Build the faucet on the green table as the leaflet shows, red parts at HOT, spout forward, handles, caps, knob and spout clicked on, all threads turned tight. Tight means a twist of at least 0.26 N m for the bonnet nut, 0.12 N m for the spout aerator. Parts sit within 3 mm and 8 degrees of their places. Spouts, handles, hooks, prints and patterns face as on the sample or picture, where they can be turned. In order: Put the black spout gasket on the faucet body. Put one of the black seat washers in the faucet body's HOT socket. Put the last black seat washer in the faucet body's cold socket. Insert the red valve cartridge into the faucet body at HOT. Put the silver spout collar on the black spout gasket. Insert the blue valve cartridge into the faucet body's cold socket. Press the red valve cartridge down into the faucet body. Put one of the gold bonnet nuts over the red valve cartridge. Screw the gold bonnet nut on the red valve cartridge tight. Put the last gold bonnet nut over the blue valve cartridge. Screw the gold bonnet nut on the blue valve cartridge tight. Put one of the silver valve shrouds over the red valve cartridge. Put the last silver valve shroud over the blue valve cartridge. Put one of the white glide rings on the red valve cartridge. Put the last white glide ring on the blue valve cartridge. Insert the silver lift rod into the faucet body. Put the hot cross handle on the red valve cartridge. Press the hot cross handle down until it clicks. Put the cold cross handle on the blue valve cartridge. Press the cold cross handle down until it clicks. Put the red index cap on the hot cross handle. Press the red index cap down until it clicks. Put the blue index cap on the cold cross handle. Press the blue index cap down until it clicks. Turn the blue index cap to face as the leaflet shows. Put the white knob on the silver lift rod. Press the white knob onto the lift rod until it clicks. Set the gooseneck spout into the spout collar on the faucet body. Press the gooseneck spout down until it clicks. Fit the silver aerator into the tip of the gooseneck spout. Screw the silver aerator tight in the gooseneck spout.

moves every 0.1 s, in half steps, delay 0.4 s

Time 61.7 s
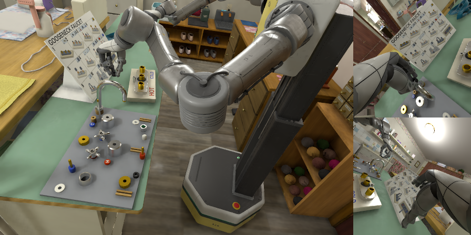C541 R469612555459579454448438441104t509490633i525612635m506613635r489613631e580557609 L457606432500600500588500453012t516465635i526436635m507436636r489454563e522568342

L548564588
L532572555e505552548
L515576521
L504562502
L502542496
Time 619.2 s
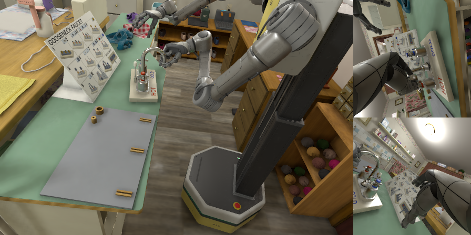C541 R469612554459579454448438441104t509490633i525612635m506613635r489613631e580556608 L500625490449547428582500442004t516464633i517437634m507451567r489454560e550627431

L506496510t500501500i500499500e490492510
L509496511e487490510
Li500499500
Lt500498499
Lt500498499i500500499
Lt500502499i500496499m500500501r500500501
Lt499507500i500491500m500501505r500502505
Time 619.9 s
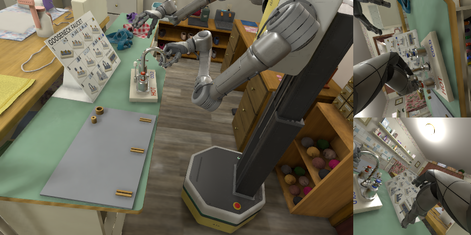C541 R469612554459579454448438441104t509490633i525612635m506613635r489613631e580556608 L501625491449547428582500442009t516468634i517434635m507451567r489454560e549626432

Lt499508500i500490500m500501504r500503507
Lt499505501i499495501m500502508r500502507
Lt500501501m500501508r500500506
Lr500500504
hold
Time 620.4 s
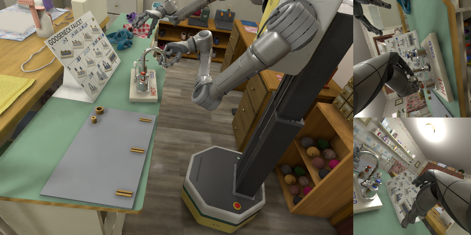C541 R469612554459579454448438441104t509490633i525612635m506613635r489613631e580556608 L501625492449547428582500442018t515473633i517426635m507452571r489455563e549626432

Lm500500502e487494501
hold
hold
hold
hold
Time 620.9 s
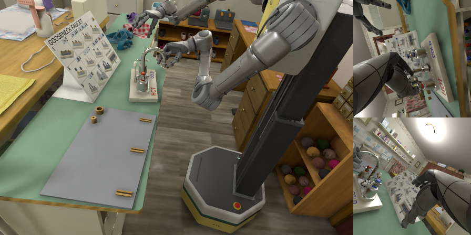C541 R469612554459579454448438441104t509490633i525612635m506613635r489613631e580556608 L501625492449547428582500442022t514476634i516423636m507453579r489457571e549626432

hold
hold
L503498501
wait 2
Lt500499500i500501500
L503498498500506500500t500497499i500504499
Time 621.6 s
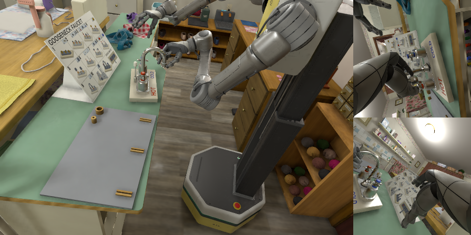C541 R469612554459579454448438441104t509490633i525612635m506613635r489613631e580556608 L501625492449547428582500442022t514476634i516423636m507454580r489457571e547625432

L506500499500518500500t501491498i501510498m500499498r500500498e511510480
L508500493500552500500t500497500i500503500m500499500r500499500
L511498487500580500500t500493499i501506499m500500498r500500499
L509498488501560502500t500502501i500496501m500500501r500500501
hold
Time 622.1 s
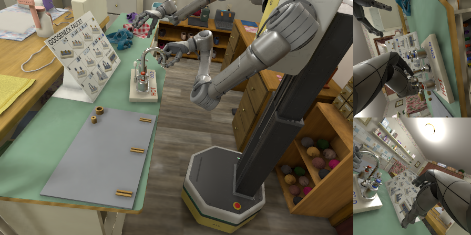C541 R469612554459579454448438441104t509490633i525612635m506613635r489613631e580556608 L501625492446547430579500439018t515474634i516425635m507454580r489457571e547625432

L500500500500504500500t499505501i499495501r500500501
Lt500502500
hold
hold
hold
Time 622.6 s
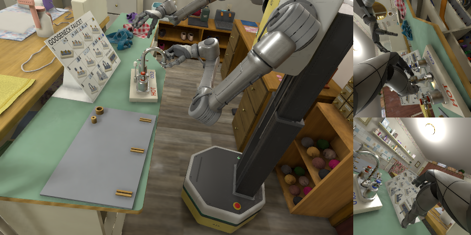C541 R469612554459579454448438441104t509490633i525612635m506613635r489613631e580556608 L502625492423547458548500412017t515473634i517426635m507453580r489456571e545627411

L501498495
hold
L501498497
hold
hold
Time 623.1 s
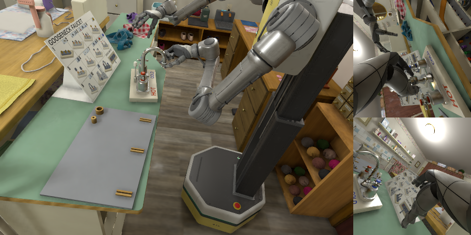C541 R469612554459579454448438441104t509490633i525612635m506613635r489613631e580556608 L502625492422547458548500412019t514474634i516425636m507453580r489456571e545627411

L502498496
Lt501496500i500504500
Lt501492500i500508500
Lt501490500i500508500
L502498499500498500500t501496500i501506500
Lt500494498i501507498
L501498497500498500500t502481493i504521492m500500497r500500498
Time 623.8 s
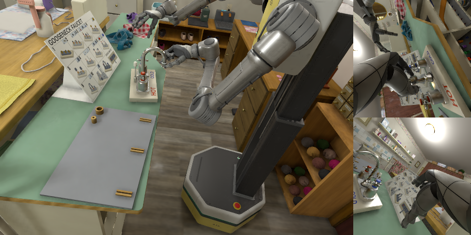C541 R469612554459579454448438441104t509490633i525612635m506613635r489613631e580556608 L502625492422547458548500412016t515472634i516427636m507453580r489456571e545627411

L501498497500496500500t504468487i506532486r500500497
L502498499500494500500t504465484i506534483m500500496r500500497
L503498501500490500500t504465485i506534484m500500497r500500497
L503498501500484500500t504465485m500500497r500500497
L501498502500480500500t504465485m500500497r500500497
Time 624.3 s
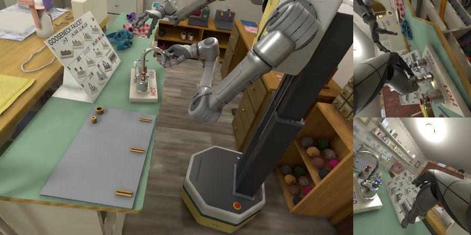C541 R469612554459579454448438441104t509490633i525612635m506613635r489613631e580556608 L502625492423547457549500413009t516467634i517433635m507453578r489456570e545627411

L501498502500478500500t504465485m500500497r500499497
L503498501500476500500t504464484m500500497r500499497
L503498501500476500500t504464484m500500497r500499497
L503498501500476500500t504464484m500500497
L505498504500476500500t504465484m500499497r500499498
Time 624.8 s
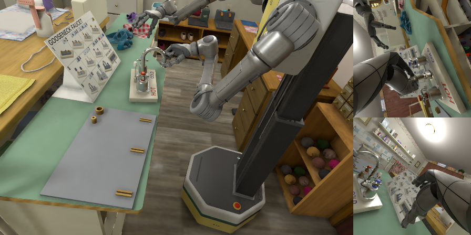C541 R469612554459579454448438441104t509490633i525612635m506613635r489613631e580556608 L502625492429547447560500420008t516468634i518434635m507453573r489456565e547628417

L505498504500476500500t504465484e500490544
L505498504500478500500t504465484r500499499e484484537
L505496504500484500500t504465485
Lt504465485e491490517
L506496506t504469486i506530485
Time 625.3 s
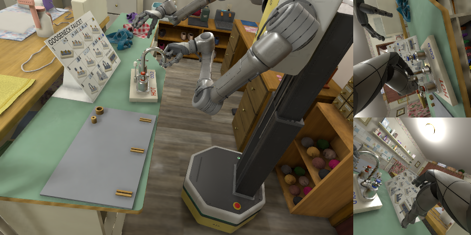C541 R469612554459579454448438441104t509490633i525612635m506613635r489613631e580556608 L501625491442547433576500435007t516466634i518435635m507452568r489455561e550627427

L504496502503498501500t504469486i505530485
Lt504469486i506529485
Lt504470487i506528486
Lt503472488i505526487
Lt503474489i505524488
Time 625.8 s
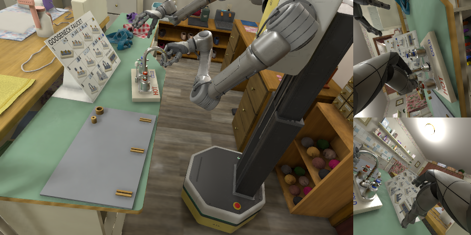C541 R469612554459579454448438441104t509490633i525612635m506613635r489613631e580556608 L501625492449546428581499442000t517462633i517439634m507452568r489454560e547625432

L502498499500500500500t503474490i505524489
Lt503474490
Lt503474490
Lt503474489
L501498497500500500500t503474489
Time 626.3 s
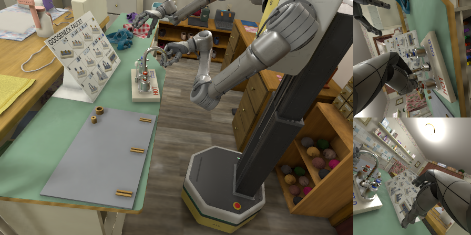C541 R469612554459579454448438441104t509490633i525612635m506613635r489613631e580556608 L501625492449546428582500442001t517462633i517439634m507452568r489454560e547625432

Lt503474489
Lt503475489
Lt503475489
Lt502479492i503519492
L503498501504500500500t500492498i501507498
L505496504506500499500t500501500i500499500
hold
Lt500500499
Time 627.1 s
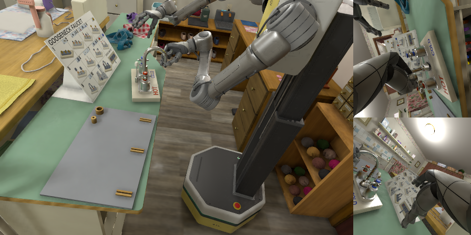C541 R469612554459579454448438441104t509490633i525612635m506613635r489613631e580556608 L501625491448545427581499442000t517462633i518440634m507452568r489454560e547625432

Li500500499
L504498500t500501500i500499500
Lt499505500i499493500m500500502r500501502
Lt498510500i499487500m500500505r500501506
Lt498510501i499487501m500501504r500501506
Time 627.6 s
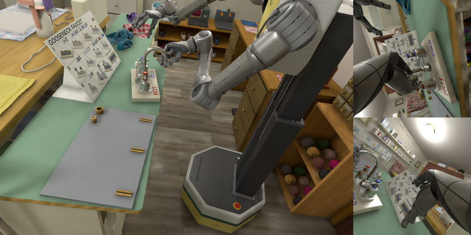C541 R469612554459579454448438441104t509490633i525612635m506613635r489613631e580556608 L501625492449547428581500442005t516465633i517437635m507452568r489454560e547625432

Lt499505501i500493501m499501507r500501506
Li500499501m499500506r500501505
Li500501500m500500506r500501504
hold
hold
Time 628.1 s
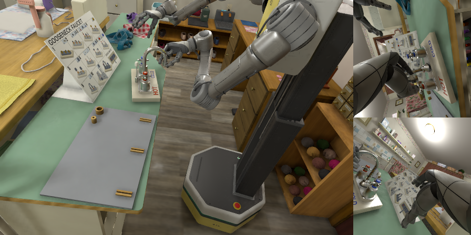C541 R469612554459579454448438441104t509490633i525612635m506613635r489613631e580556608 L502625492449547428581500442020t514475634i516424635m507452572r489455565e548625432

Lm499500503
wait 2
Lt500503500i500497500
L500498496t499504500i500495500
Lm500499502
Lm500499503
hold
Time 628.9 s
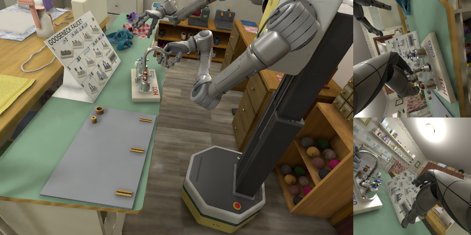C541 R469612554459579454448438441104t509490633i525612635m506613635r489613631e580556608 L502625492449547428581500442022t514476634i516423635m506454580r489456571e548625432

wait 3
L503500498500502500500
L513500502500510500500
L522500506502522499500e521514485
L532498511502530499500m500500499e529520478
L539494515502536499500m500500498
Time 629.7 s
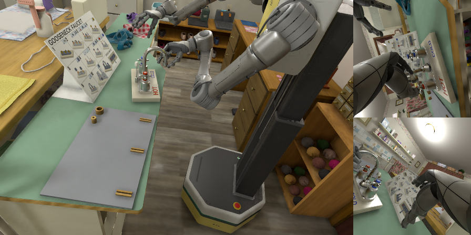C541 R469612554459579454448438441104t509490633i525612635m506613635r489613631e580556608 L502625492448547428581500442028t514480634i516418635m506453581r489456571e548625432

L540486516504540495500
L533478513508538486500
L520472507514532473500
L513466502518528464500e491498489
L512462500519526461500e484494496
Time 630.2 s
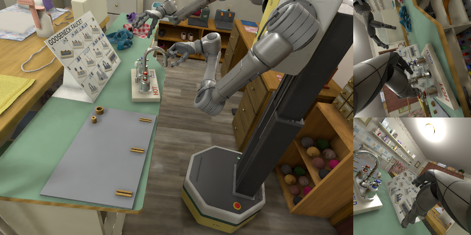C541 R470612554459579454448438441104t509490633i525612635m506613635r489613631e580556608 L509624497433548444564500423029t514480634i516418635m506453581r489456571e552628427

L509462499516524463500e490494503
L507466500514520469500e498496508
L507472500513516474500
L504478500510512481500e491496505
L503484498506508487500e483492498
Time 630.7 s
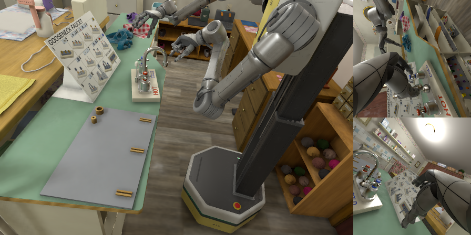C541 R469612554459579454448438441104t509490633i525612635m506613635r489613631e580556608 L514617500438573472539498408029t514480634i516418635m506453580r489456571e550629422

L501492497503504494500e486494496
hold
hold
hold
hold
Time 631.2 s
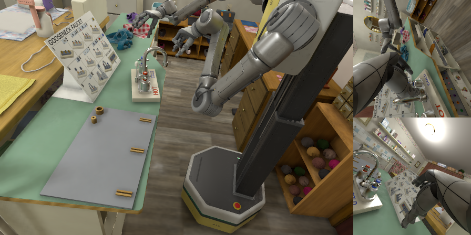C541 R469612554459579454448438441104t509490633i525612635m506613635r489613631e580556608 L515612501450586486527500404029t514480634i516418635m506453580r489456571e549628423

hold
L502500499
hold
L502498499
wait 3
Le459484482
Le419462464
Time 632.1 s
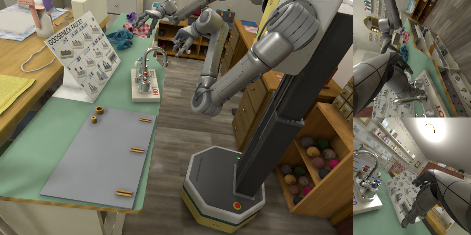C541 R469612554459579454448438441104t509490633i525612635m506613635r489613631e580556608 L515612501451586486527500404029t514480634i516418635m506453580r489456571e548628423

L501498497e401444458
Le403434459
Le407428464
Le410420469
Le416414475
Le422406481
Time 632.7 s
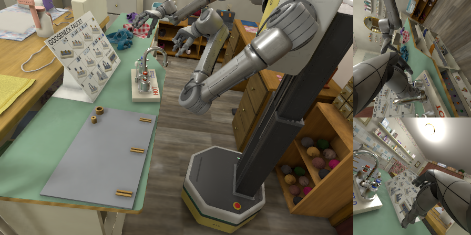C541 R469612554459579454448438441104t509490633i525612635m506613635r489613631e580556608 L515612501450585486527500404029t514480634i516418635m506453580r489456571e535621417

Le426400485
Lt500501500e433396492
L511488496t499504500i500497500e454422501
L527474491t499507500i500493500e479458512
L544460488t499510500i500490500
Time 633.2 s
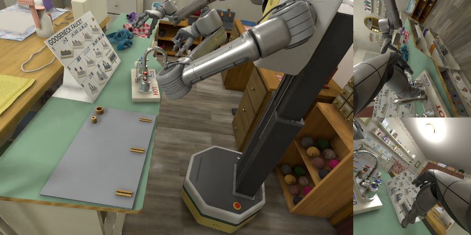C541 R469612554459579454448438441104t509490633i525612635m506613635r489613631e580556608 L515612501450585486527500404029t514480634i516418635m506453580r489456571e512599410

L553450488t498511500i500489500
L549454488t498511500i500490500
L538464490i500493500
L524478493
hold
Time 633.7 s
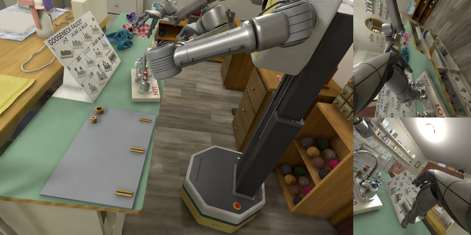C541 R469612554459579454448438441104t509490633i525612635m506613635r489613631e580556608 L521606500450586486527500404042t512489634i516409635m506453580r489456571e502582413

hold
L501498497
hold
hold
hold
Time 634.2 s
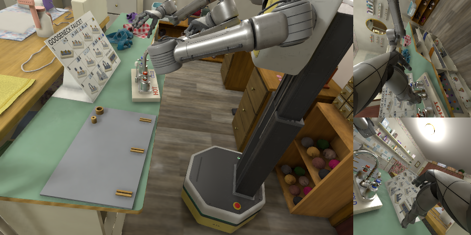C541 R469612554459579454448438441104t509490633i525612635m506613635r489613631e580556608 L528600498451586486527500404055t511498634i516400635m506453580r489456571e502581420

hold
hold
hold
hold
hold
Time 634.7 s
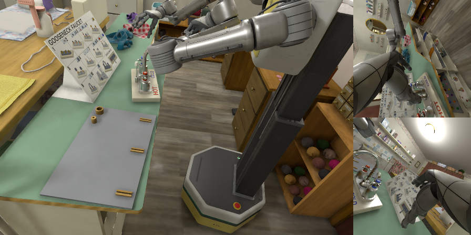C541 R469612554459579454448438441104t509490633i525612635m506613635r489613631e580556608 L528600498451586486527499404055t511498634i516400635m506453580r489456571e502581420

hold
hold
hold
hold
hold
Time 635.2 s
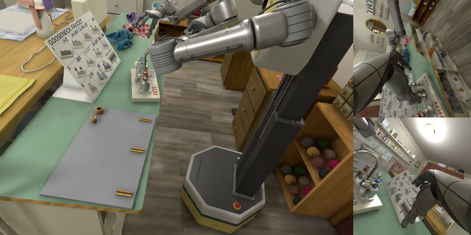C541 R469612554459579454448438441104t509490633i525612635m506613635r489613631e580556608 L528600499451586486527499404055t511498634i516400635m506453580r489456571e502581420

done
